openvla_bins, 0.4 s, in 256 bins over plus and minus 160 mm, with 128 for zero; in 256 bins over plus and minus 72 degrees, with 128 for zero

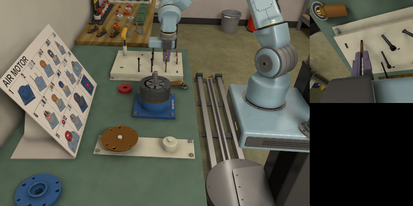R 50 -188 1148, -2 81 58, -100 -5 3, 4. Base. Camera 574, 2 -81 -58

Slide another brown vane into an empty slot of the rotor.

117 118 77 129 109 115 0 128 128 128
